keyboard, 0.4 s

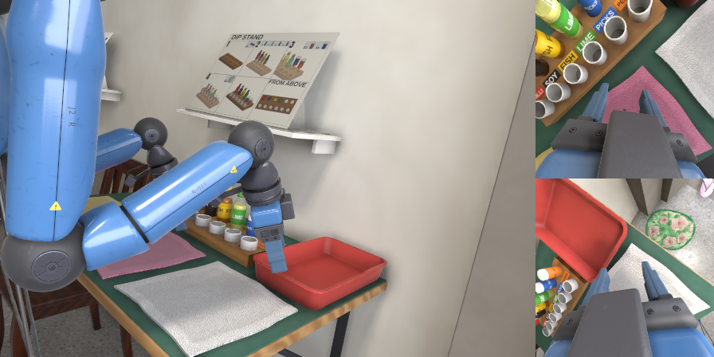R 59 266 671, 34 90 27, 6 26 -96, 59. L -161 304 906, 42 89 15, -8 20 -98, 57. Base. Camera 384, 3 19 98, 99 -15 0

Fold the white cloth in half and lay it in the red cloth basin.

R> a8 f15 s17 i2 e12 j5 L> d14 f4 s46 i2 e12 j3
